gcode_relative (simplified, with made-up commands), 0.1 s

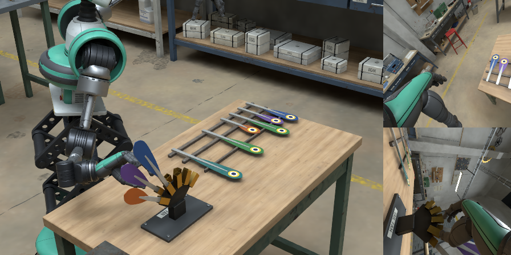R 91 -717 149, 69 -61 -38, 69 41 59, 27, tips 15 26 125, 24 67 126, 6 67 125, -10 41 61, -21 38 57. L 527 17 351, 0 0 -100, -100 0 0, 96, tips 15 12 123, 21 -106 124, 4 -106 125, -13 -107 122, -28 -104 102. Base. Camera -138 -2014 1015, 24 85 -48, 95 -29 -4

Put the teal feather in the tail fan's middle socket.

T1 G91 G1 X11.5 Y12.6 Z-4.5 A2.5 B2.7 C0.9 S27.7
T1 M100 (little) -0.4 0.0 1.7
